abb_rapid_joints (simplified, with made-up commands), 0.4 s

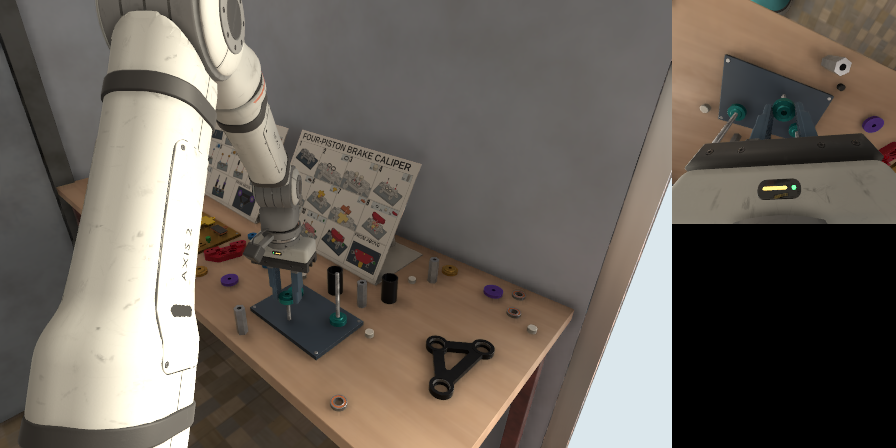R joints -32 32 109 0 39 12, 491 271 73, 1 0 -100, -35 94 0, 31. Torso joints 519. Base. Camera 46 -217 571, 68 56 -47, 63 -78 -1
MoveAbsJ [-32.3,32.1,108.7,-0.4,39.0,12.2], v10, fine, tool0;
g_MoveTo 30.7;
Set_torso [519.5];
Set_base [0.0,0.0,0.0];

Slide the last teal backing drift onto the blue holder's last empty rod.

MoveAbsJ [-32.3,35.7,109.1,-0.4,34.9,12.3], v100, fine, tool0;
g_MoveTo 0.3;
Set_base [0.1,0.0,0.0];
